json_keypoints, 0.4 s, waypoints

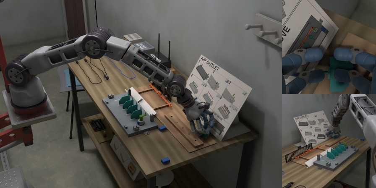R 969 -582 27, 43 -40 -81, -83 -53 -18, 14, tips 19 -15 131, 18 15 131, -18 15 131, -18 -15 131. Base. Camera 175 -1574 980, 37 77 -52, 90 -44 -1
{"arm": {"points": [916.9, -533.7, 124.1, 982.7, -573.3, 30.3, 954.7, -591.1, 24.3], "thumb": [18.8, -14.9, 130.8], "index": [18.4, 14.8, 130.6], "middle": [-18.4, 14.6, 130.6], "ring": [-18.4, -14.7, 130.7]}, "base": [0.0, 0.0, 0.000]}

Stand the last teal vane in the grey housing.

{"arm": {"points": [916.3, -534.0, 123.7, 978.2, -575.7, 28.9, 958.5, -588.5, 24.7], "thumb": [18.8, -9.9, 130.8], "index": [18.4, 9.8, 130.6], "middle": [-18.4, 9.4, 130.5], "ring": [-18.4, -9.7, 130.7]}, "base": [0.0, -0.5, 0.000]}
